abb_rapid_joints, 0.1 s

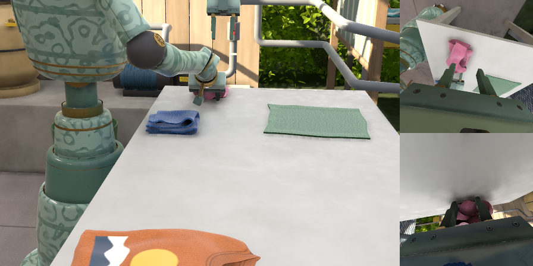R joints 34 26 -69 88 74 -41 -26, 399 17 816, 17 72 -67, -98 21 -2, 41. L joints 73 47 -80 96 118 -89 -31, 462 182 983, -7 -33 -94, 98 -22 0, 49. Torso joints 406. Base. Camera 190 -1631 1269, 10 94 -33, 99 -11 0
T_ROB_R: MoveAbsJ [33.5,26.4,-68.6,88.4,73.9,-40.7,-26.0], vmax, fine, tool0;
T_ROB_R: g_MoveTo 40.6;
T_ROB_L: MoveAbsJ [72.7,46.6,-79.7,96.0,117.7,-88.9,-30.8], vmax, fine, tool0;
T_ROB_L: g_MoveTo 49.1;
Set_torso [405.8];
Set_base [0.0,0.0,0.0];

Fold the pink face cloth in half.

T_ROB_R: MoveAbsJ [33.4,26.1,-68.6,88.2,73.5,-40.5,-25.9], vmax, fine, tool0;
T_ROB_R: g_MoveTo 40.5;
Set_base [0.0,0.1,0.0];
